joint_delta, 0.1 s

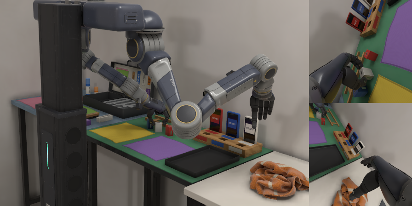R joints 94 53 -58 93 78 -92 -45, 388 -456 205, 0 0 -100, 86 50 0, 96, tips 15 -12 123, 21 106 124, 4 106 125, -13 107 122, -28 104 102. L joints 49 63 -127 106 -4 -53 61, 456 116 45, 31 21 -93, -80 59 -13, 35, tips 15 -23 124, 23 -73 125, 6 -73 125, -10 -40 65, -21 -39 59. Torso joints 635. Base. Camera -834 -1268 628, 65 72 -25, 74 -67 2

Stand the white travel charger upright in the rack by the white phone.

Rt500500500 L502498498499497501501510t499506500i500497500m500496501r500500500l500500501 B500500500
